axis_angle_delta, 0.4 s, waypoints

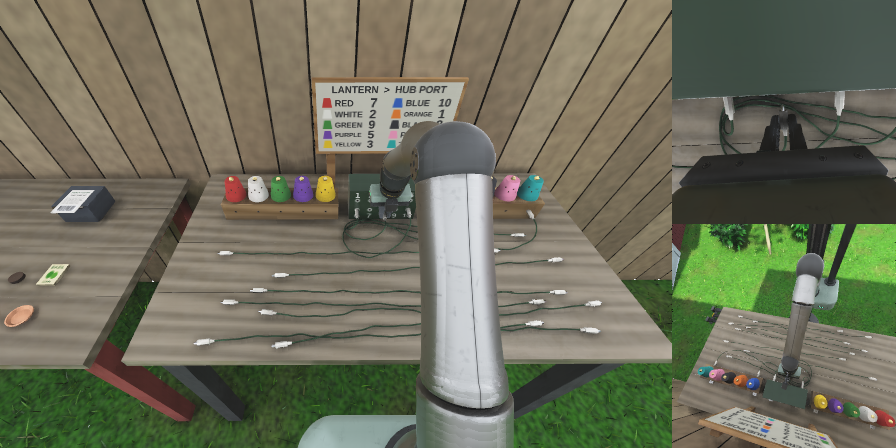R 678 -3 68, 23 0 -97, 4 -100 0, 12. Base. Head 0 46. Camera 13 150 704, 70 0 -72, 0 -100 0

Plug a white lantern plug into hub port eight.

position: 0.7 0.0 -1.1; rotation: 0.00 0.00 -1.00 2.0; gripper: 0.0
base: 0.0 0.0 0.0
